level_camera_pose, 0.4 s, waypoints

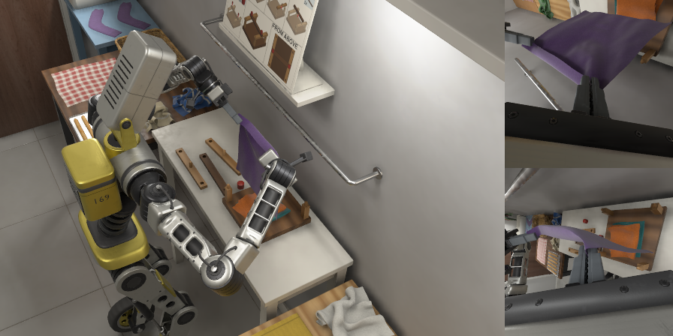R 81 1144 1173, -3 61 79, 65 61 -45, 2. L -29 1141 1372, 65 61 -45, -3 61 79, 2. Base. Camera 1485, 1 70 71, 100 -1 0
R520786543497561579565561455002 L493785593565561455497561579002 B500500500

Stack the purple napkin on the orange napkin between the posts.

R514800540497561579565561455000 L487799590565561455497561579000
